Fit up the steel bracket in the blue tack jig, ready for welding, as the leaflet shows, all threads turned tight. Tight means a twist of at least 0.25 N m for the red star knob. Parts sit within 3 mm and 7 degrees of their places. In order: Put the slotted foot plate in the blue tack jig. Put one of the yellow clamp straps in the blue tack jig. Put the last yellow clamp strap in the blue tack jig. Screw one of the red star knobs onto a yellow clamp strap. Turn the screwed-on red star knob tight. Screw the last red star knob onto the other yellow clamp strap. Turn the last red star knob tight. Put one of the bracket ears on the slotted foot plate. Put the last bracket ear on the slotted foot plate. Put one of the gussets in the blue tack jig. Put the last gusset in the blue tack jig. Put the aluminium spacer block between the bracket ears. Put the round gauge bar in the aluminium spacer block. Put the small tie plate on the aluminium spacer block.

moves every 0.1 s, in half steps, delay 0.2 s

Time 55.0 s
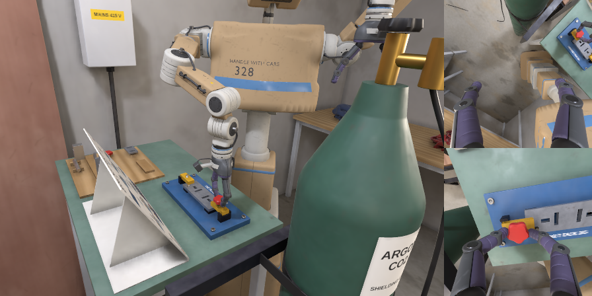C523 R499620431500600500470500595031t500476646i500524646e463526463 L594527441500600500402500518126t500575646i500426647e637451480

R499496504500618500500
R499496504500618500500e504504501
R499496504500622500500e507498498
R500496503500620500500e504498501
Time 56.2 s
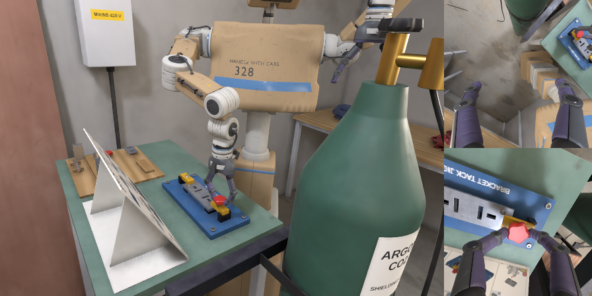C523 R499620431500600500571500429031t500476646i500524646e463530464 L594527441500600500402500518126t500575646i500426647e637452480

R499496501500612500500t500514496i500481494
R499496501499574499500t500505499i500493499
R497496503499530499500t500499500i500501500
R497498503500506500500t500497500i500503500
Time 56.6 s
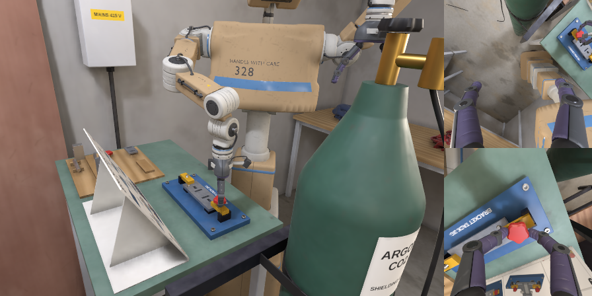C523 R499620431500600500497500400032t500476646i500524646e464531464 L594527441500600500402500518126t500575646i500426647e637451480

R497498503500488500500t500496500i500505500
R499498504500446500500t500494500i500506500
R499498504500406500500
R499496504500384500500t500498500e505476494
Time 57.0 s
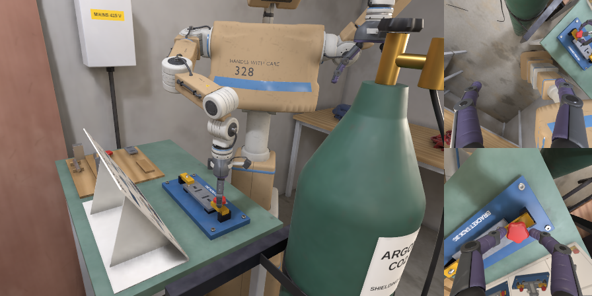C523 R499620431500600500499500400040t500471646i500528647e463531464 L594527441500600500402500518126t500575646i500426647e637451480

R499496504500380500500i500501500
R497496503500380500500
R497498503500380500500
R499498504500382500500e511472494
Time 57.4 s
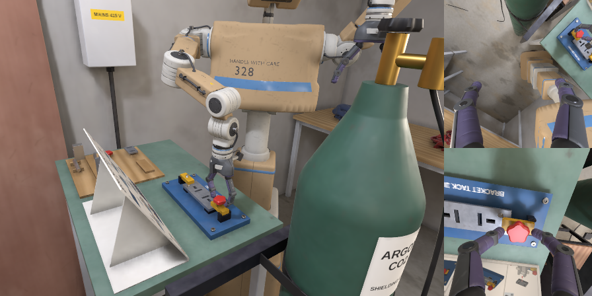C523 R499620431500600500574500433047t500468646i500532647e464527463 L594527441500600500402500518126t500575646i500426647e637451480

R499496504500382500500
R497496503500382500500
R497496503500380500500
R497498503500382500500
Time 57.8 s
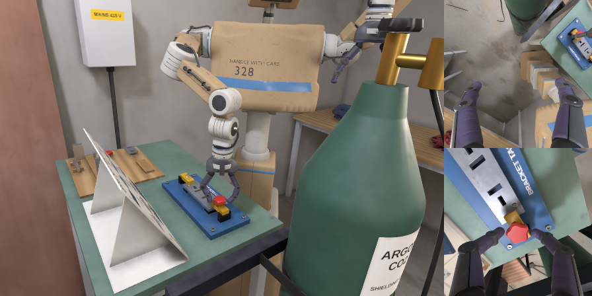C523 R499620431500600500599500515047t500468646i500532647e465522462 L594527441500600500402500518126t500575646i500426647e637452480

R497498503500380500500
R500496503500382500500e507490501
R499496504500384500500e499504501
R497498503500382500500e499506501
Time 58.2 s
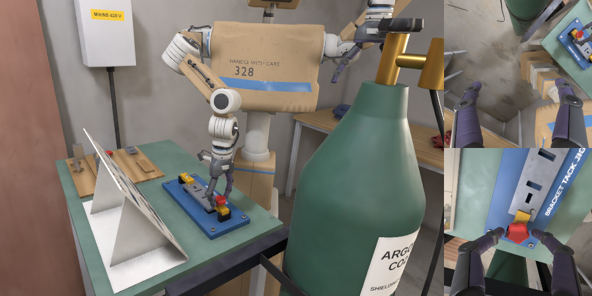C523 R499620431500600500551500586047t500468646i500532647e467516462 L594527441500600500402500518126t500575646i500426647e637451480

R497498503500384500500e501502501
R499496501500382500500e504498501
R497496503500380500500e503500500
R497498503500380500500e501502501
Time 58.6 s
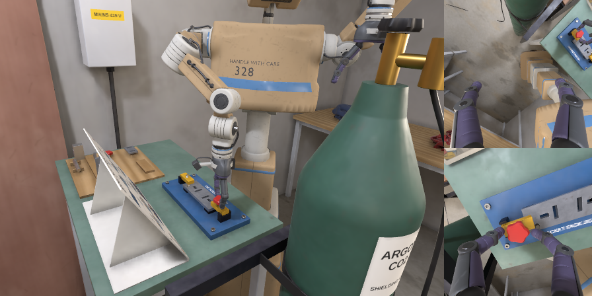C523 R499620431500600500466500594047t500468646i500532647e467517462 L594527441500600500402500518126t500575646i500426647e637452480

R499498501500382500500e504502501
R499498501500382500500e503502503
R499496501499380499500e501500499
R499496504499382499500e500502497
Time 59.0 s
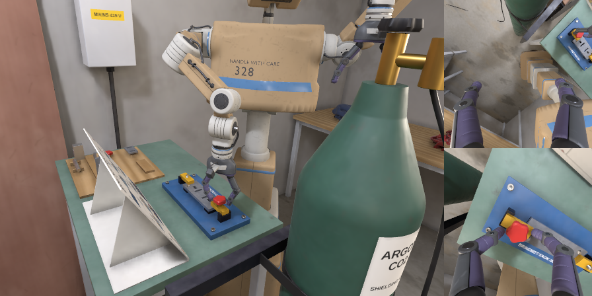C523 R499620431500600500405500533047t500468646i500532647e467516462 L594527441500600500402500518126t500575646i500426647e637451480

R499498504500390500500t500505500i500495500
R499498504500430500500
R499496501500474500500t500505500i500495500
R497498503t500505500i500495500
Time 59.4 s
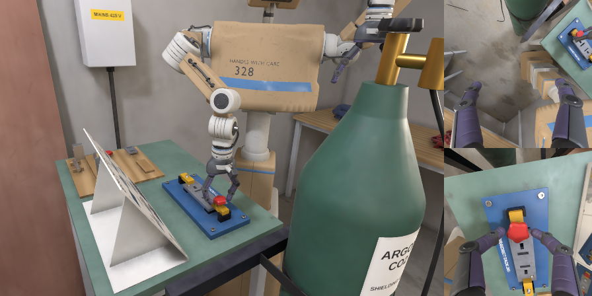C523 R499620431500600500412500453042t500471646i500529647e468516461 L594527441500600500402500518126t500575646i500426647e637451480

Rt500505500i500495500
Rt500510497i500485496
Rt500520492i500471488
Rt500524490i500467485
Rt500520492i500472488
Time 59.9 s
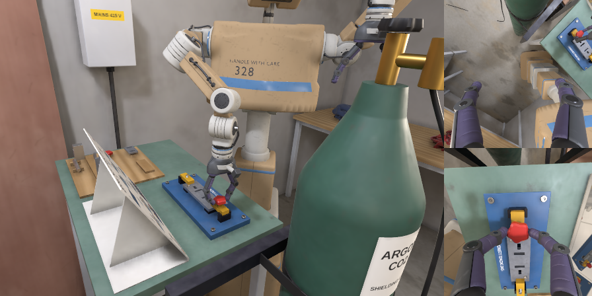C523 R499620431500600500414500449033t500475646i500525647e468515461 L594527441500600500402500518126t500575646i500426647e637451480

Rt500518493i500474489
Rt500517493i500475490
Rt500517494i500476491
Rt500517494
R497496503500508500500
R497496503500550500500
R497496503500594500500
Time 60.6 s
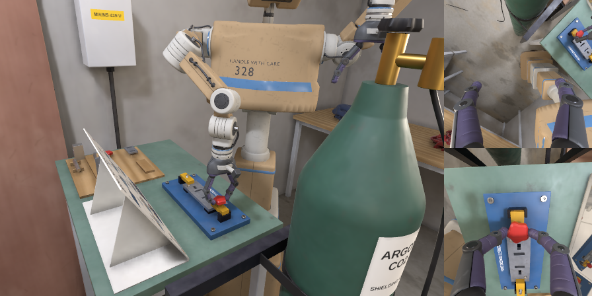C523 R499620431500600500414500449032t500475646i500524646e468515461 L594527441500600500402500518126t500575646i500426647e637451480

R497496503499616499500
R499496504500620500500
R499496504500620500500
R499496504500618500500
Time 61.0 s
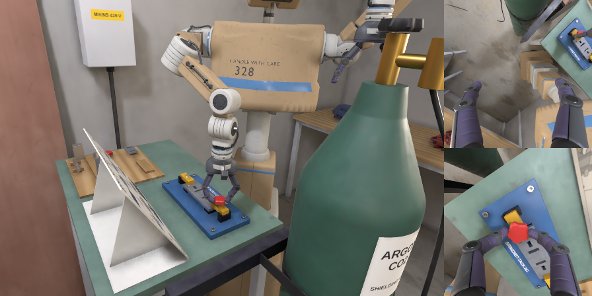C523 R499620431500600500400500504032t500475646i500524646e466519462 L594527441500600500402500518126t500575646i500426647e637451480

R499496504500618500500
R499496504500618500500
R499496504500620500500
R499496504500618500500
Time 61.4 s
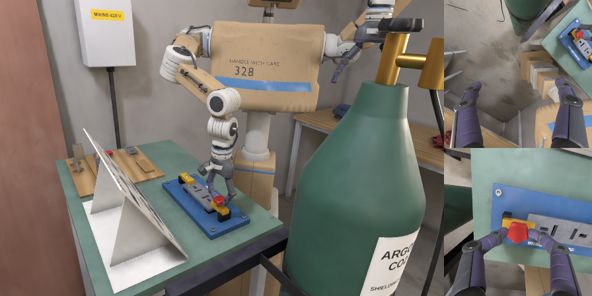C523 R499620431500600500440500580032t500475646i500524646e464524463 L594527441500600500402500518126t500575646i500426647e637451480

R500496503500616500500e506514503
R500496503500618500500
R500496503500620500500e504504501
R497498503500620500500e504496498
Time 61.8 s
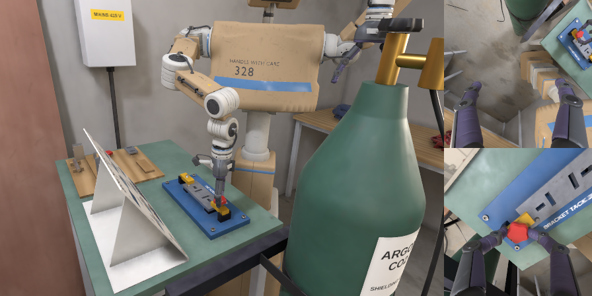C523 R499620431500600500524500597032t500476646i500524646e463529464 L594527441500600500402500518126t500575646i500426647e637451480

R499496501500616500500e507496498
R500496503500618500500e504500501
R499496501499620499500e500500500
R497496503499618499500e497500500
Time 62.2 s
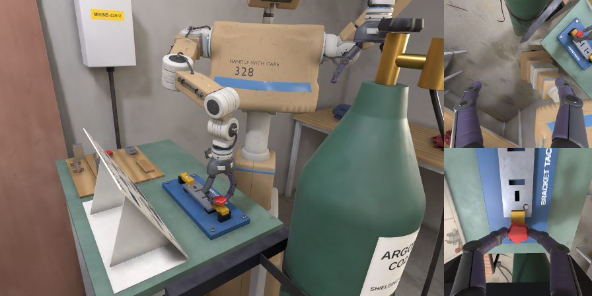C523 R499620431500600500590500543032t500476646i500524646e463530464 L594527441500600500402500518126t500575646i500426647e637452480

R497496503500618500500e503502500
R499496501500618500500e506500500
R499496501500620500500e507496498
R497496503500620500500e503496500
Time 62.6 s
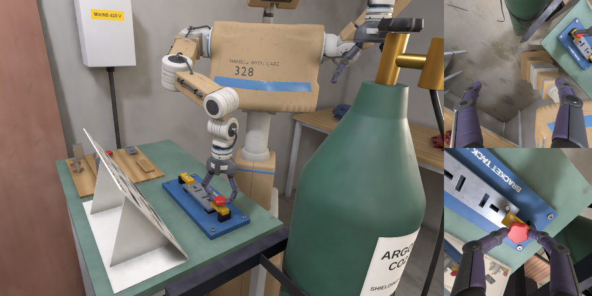C523 R499620431500600500590500457032t500476646i500524646e463530464 L594527441500600500402500518126t500575646i500426647e637452480

R497496503500620500500
R497496503499610499500t500513496i500481494e499508501
R497496503499572499500t500505499i500493498
R497496503500532500500t500499500i500501500
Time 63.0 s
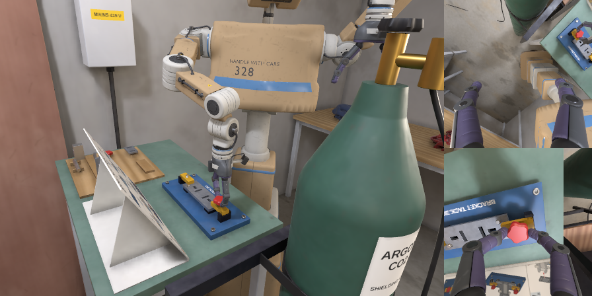C523 R499620431500600500523500403032t500475646i500524646e464531464 L594527441500600500402500518126t500575646i500426647e637452480

R497496503500506500500t500497500i500503500
R497498503500488500500t500496500i500505500
R499498504500446500500t500494500i500506500
R500496503500404500500t500496500
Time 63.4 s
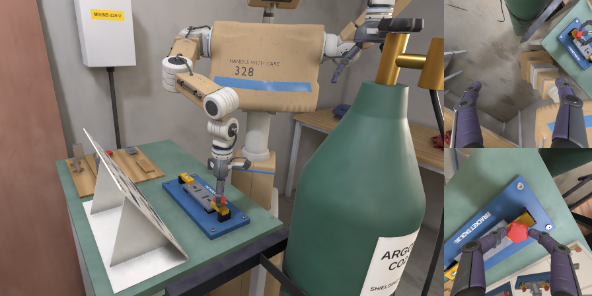C523 R499620431500600500491500400036t500473646i500526646e463531464 L594527441500600500402500518126t500575646i500426647e637451480

R500496503500386500500
R499498504500382500500i500501500
R499498504500380500500
R499496504500382500500
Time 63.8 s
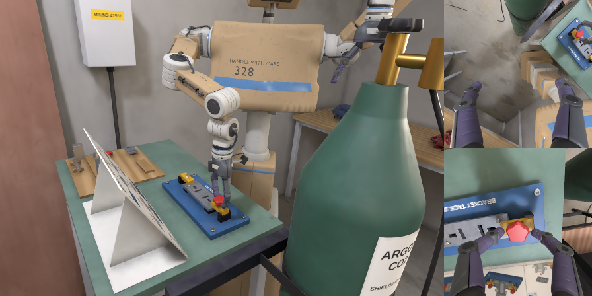C523 R499620431500600500548500412047t500468646i500531646e464528464 L594527441500600500402500518126t500575646i500426647e637451480

R499496504500382500500e507472496
R497496503500382500500
R497498503500382500500
R497498503500382500500
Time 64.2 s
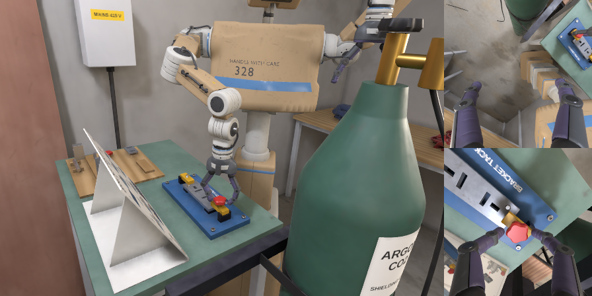C523 R499620431500600500598500482047t500468646i500531646e464523462 L594527441500600500402500518126t500575646i500426647e637452480

R499498504500380500500e517472497
R497496503500382500500e513478498
R497496503500384500500e506494500
R499496504500382500500e500506500
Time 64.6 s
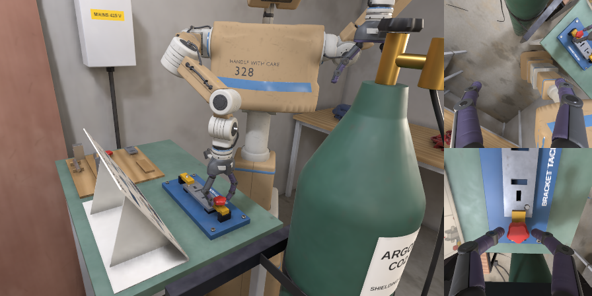C523 R499620431500600500576500565047t500468646i500531646e467518462 L594527441500600500402500518126t500575646i500426647e637452480

R497498503500382500500e501504501
R497498503500380500500e503504500
R499496501500378500500e504500501
R499498504500380500500e504498501
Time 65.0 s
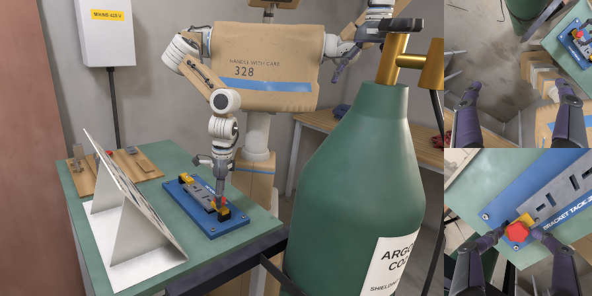C523 R499620431500600500499500600047t500468646i500531646e467517462 L594527441500600500402500518126t500575646i500426647e637451480

R499498504500380500500e503498503
R499498501499384499500e501504499
R499496501499380499500e501502499
R497496503500382500500e501502501
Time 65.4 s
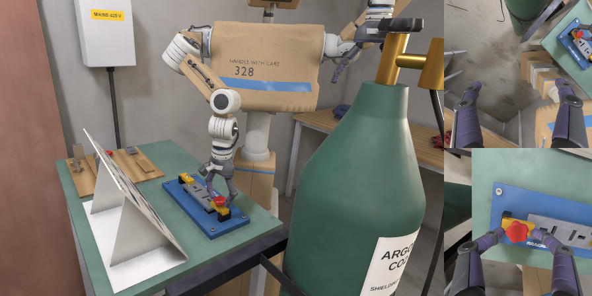C523 R499620431500600500422500563047t500468646i500531646e467516462 L594527441500600500402500518126t500575646i500426647e637451480

R497498503500380500500e503506500
R500498503500390500500t500505500i500495500
R500496503500432500500
R497496503t500505500i500495500
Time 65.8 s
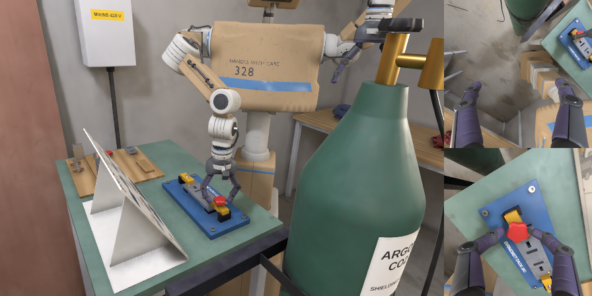C523 R499620431500600500403500478047t500468646i500531646e467517462 L594527441500600500402500518126t500575646i500426647e637452480

R497498503499496499500t500505500i500495500
Rt500505500i500495500
Rt500505498i500492498
Rt500516494i500477491
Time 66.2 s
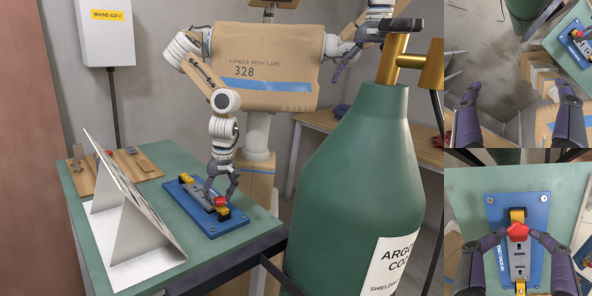C523 R499620431500600500414500449036t500474646i500526646e468515461 L594527441500600500402500518126t500575646i500426647e637451480

Rt500525489i500465483
Rt500523491i500468486
Rt500523491
hold
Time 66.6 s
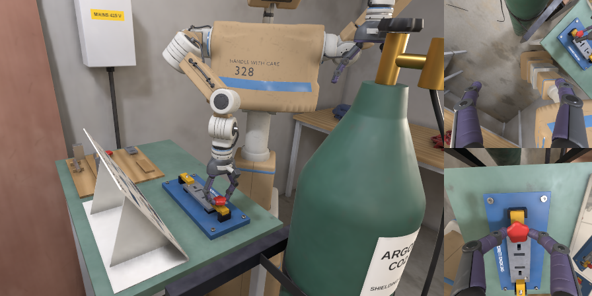C523 R499620431500600500414500449031t500476645i500523646e468515461 L594527441500600500402500518126t500575646i500426647e637451480

Rt500522492
Ri500469487
R497496503500508500500i500470487
R497496503500550500500
R497496503500594500500t500521492i500470488
R497496503500612500500
R497496503500618500500
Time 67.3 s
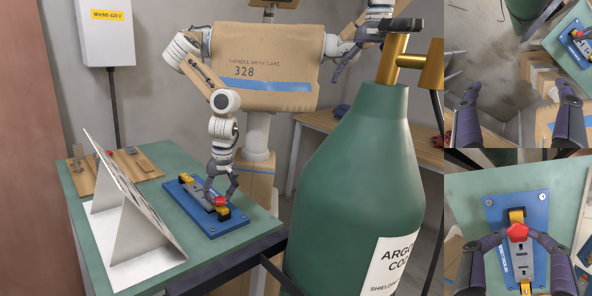C523 R499620431500600500407500464031t500476645i500524646e467516462 L594527441500600500402500518126t500575646i500426647e637451480

R497498503500620500500
R499496504500618500500t500520492i500472488
R499496504500616500500t500520493i500472489
R499498504500620500500
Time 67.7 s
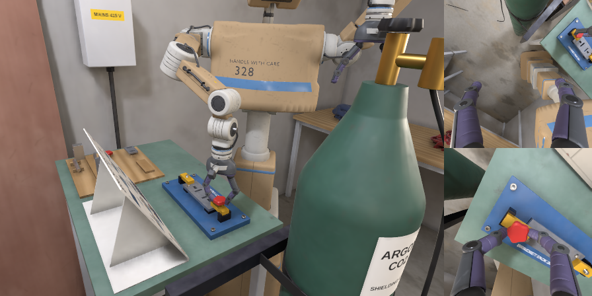C523 R499620431500600500412500548031t500476645i500523646e465522462 L594527441500600500402500518126t500575646i500426647e637451480

R499496504500620500500
R499496504500618500500t500519493i500473489
R499498501500618500500
R499496501500620500500e507508501
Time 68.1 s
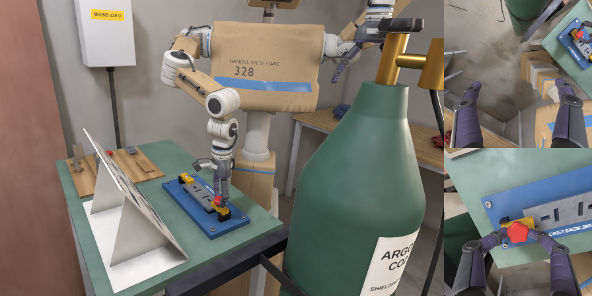C523 R499620431500600500481500598031t500476646i500523646e463528463 L594527441500600500402500518126t500575646i500426647e637451480

R499496504500618500500e504498498
R500498503500616500500e506498500
R499496501500618500500e506498500
R497496503500618500500e503500500
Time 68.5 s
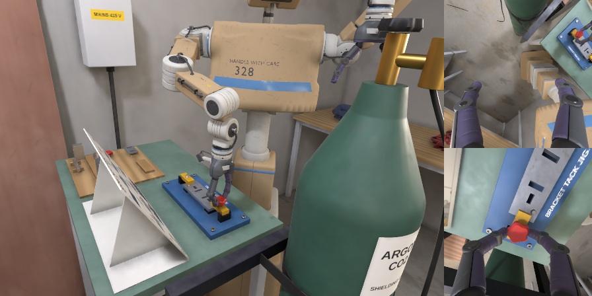C523 R499620431500600500564500577031t500476645i500524646e463530464 L594527441500600500402500518126t500575646i500426647e637452480

R497496503499620499500e499500499
R499496501500618500500e501496501
R499496501500620500500
R499496501500620500500e504502501
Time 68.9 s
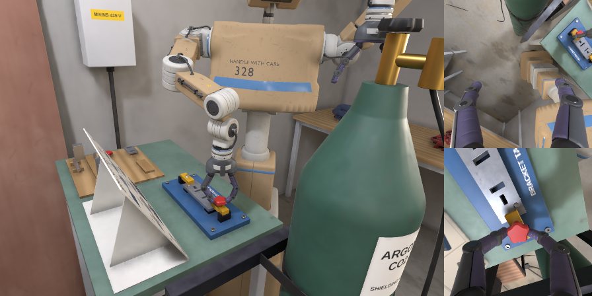C523 R499620431500600500600500500031t500476645i500524646e463530464 L594527441500600500402500518126t500575646i500426647e637452480

R497496503499618499500e500494497
R497496503500618500500
R497496503500618500500e506504500
R497496503500612500500t500514495i500480493
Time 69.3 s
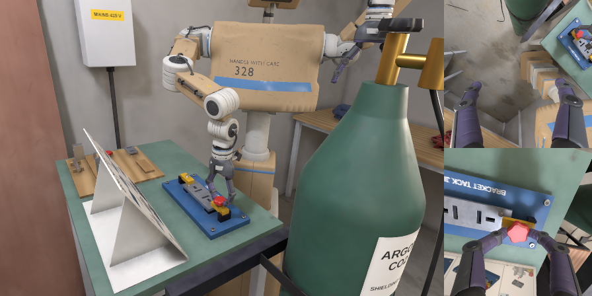C523 R499621431500600500562500422031t500476645i500524646e463530464 L594527441500600500402500518126t500575646i500426647e637452480

R497496503499572499500t500505499i500493498
R497496503499532499500t500499500i500501500
R497498503500506500500t500497500i500503500
R497498503500488500500t500496500i500505500
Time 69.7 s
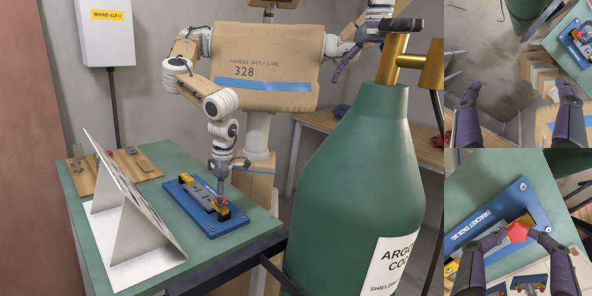C523 R499621431500600500494500400032t500475646i500524646e463532465 L594527441500600500402500518126t500575646i500426647e637452480

R500496503500446500500t500494500i500506500
R500496503500404500500t500496500e505476494
R499498504500384500500
R499498504500382500500
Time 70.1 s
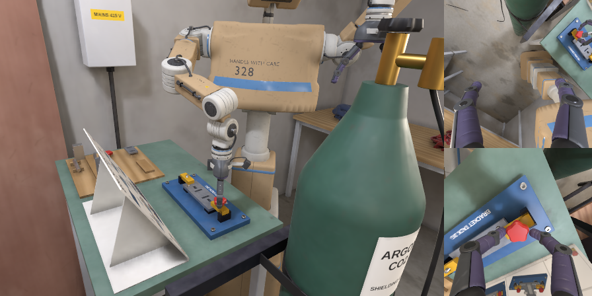C523 R499620431500600500506500400042t500470646i500529646e463531464 L594527441500600500402500518126t500575646i500426647e637452480

R499496504500380500500
R499496504500380500500
R499496504500382500500e511472494
R497498503500380500500
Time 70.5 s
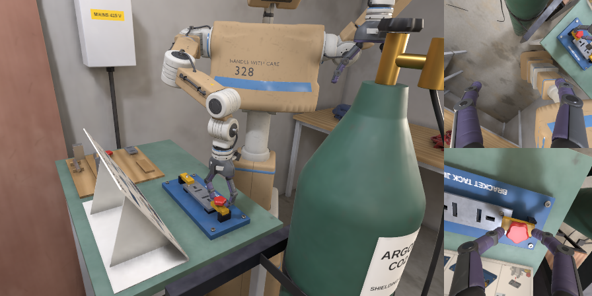C523 R499621431500600500581500441047t500468646i500531646e464526463 L594527441500600500402500518126t500575646i500426647e637452480

R497498503500382500500
R499498504500380500500
R499496504500382500500
R497496503500384500500
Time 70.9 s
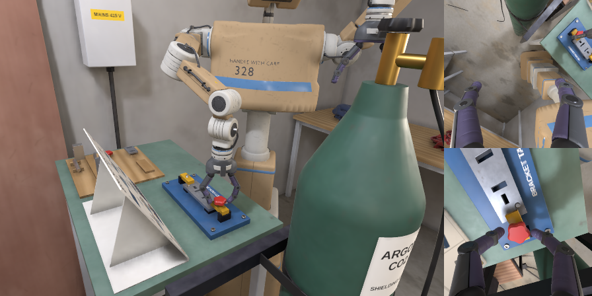C523 R499621431500600500597500526047t500468646i500531646e466521462 L594527441500600500402500518126t500575646i500426647e637451480

R497496503500382500500e506492500
R497496503500382500500e499504501
R497498503500380500500e499506501
R497498503500380500500e501502501
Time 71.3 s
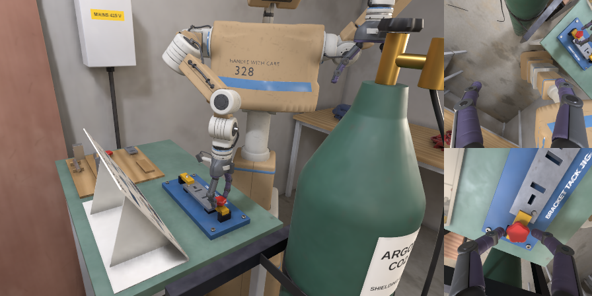C523 R499620431500600500542500591047t500468646i500531646e467517462 L594527441500600500402500518126t500575646i500426647e637451480

R500498503500382500500e504502501
R500498503500380500500
R499498504500382500500e504498501
R497496503499382499500e494506500
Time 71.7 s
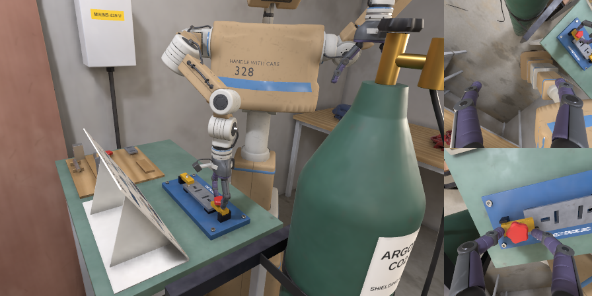C523 R499620431500600500456500590047t500468646i500531646e467517462 L594527441500600500402500518126t500575646i500426647e637452480

R496498502499382499500e499504499
R497498503500380500500e503504500
R500496503500382500500e506502500
R500496503500388500500t500505500i500495500
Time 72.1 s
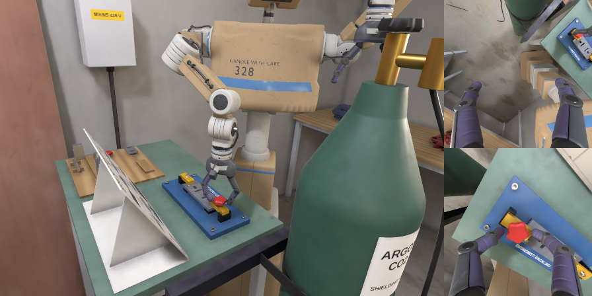C523 R499621431500600500403500523047t500468646i500531646e467517462 L594527441500600500402500518126t500575646i500426647e637451480

R499496501500428500500i500491500
Rt500505500i500496500
Rt500505500i500496500
Rt500504499i500493499
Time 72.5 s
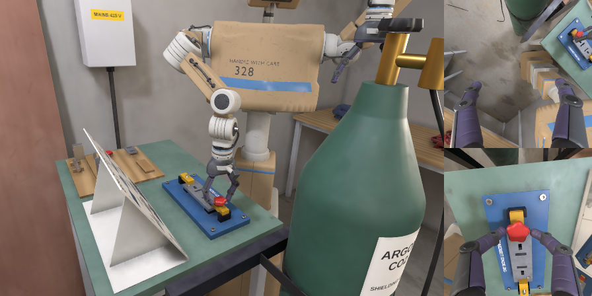C523 R499620431500600500413500451039t500472646i500527646e469515461 L594527441500600500402500518126t500575646i500426647e637451480

Rt500515495i500477492
Rt500526489i500463482
Rt500527489i500463482
Ri500465483
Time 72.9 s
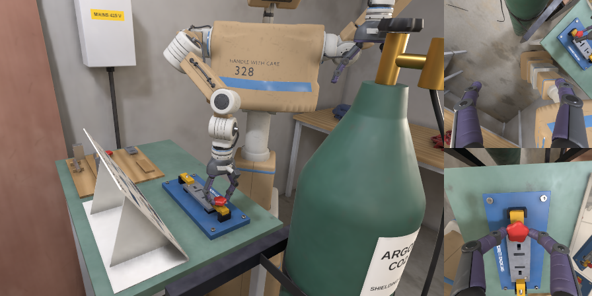C523 R499620431500600500413500450032t500474646i500523646e469515461 L594527441500600500402500518126t500575646i500426647e637451480

Rt500524491i500466485
Rt500523491i500467485
Ri500468486
Rt500522492i500469487
R499496504499508499500t500525490i500465484
R499498504499548499500t500529488i500461480
R497498503500592500500t500529487i500460479
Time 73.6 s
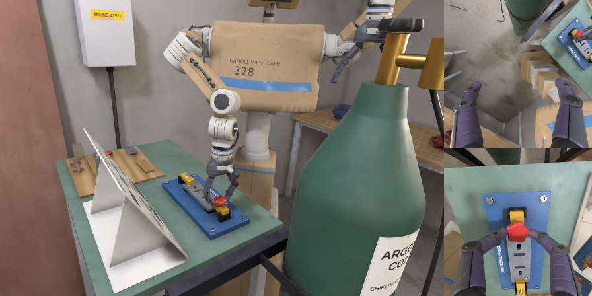C523 R499621431500600500413500450031t500475645i500523646e469515461 L594527441500600500402500518126t500575646i500426647e637451480

R497496503500612500500i500459478
R497498503500618500500
R497498503500620500500
R497496503500618500500
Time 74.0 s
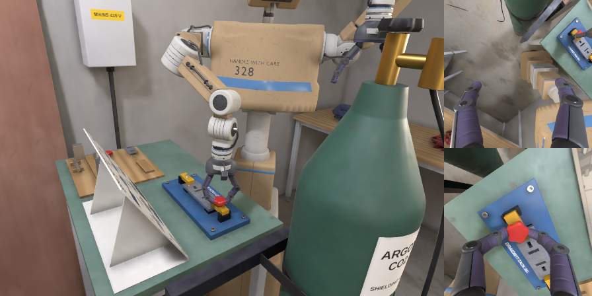C523 R499621431500600500400500504031t500475645i500523646e466519462 L594527441500600500402500518126t500575646i500426647e637451480

R499496501500620500500
R499498501500620500500
R497498503500620500500
R497496503500618500500
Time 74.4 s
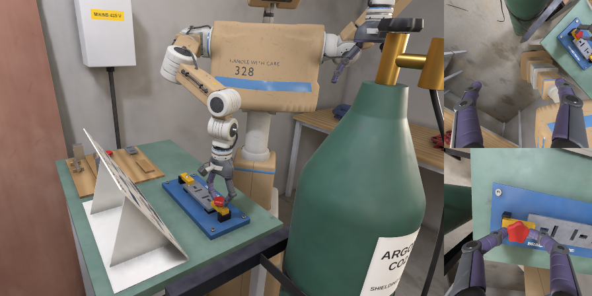C523 R499621431500600500440500580031t500476645i500523646e464525463 L594527441500600500402500518126t500575646i500426647e637451480

R497496503500620500500
R497496503500618500500e500512503
R497496503500618500500e503502500
R499496501499618501500e506494500
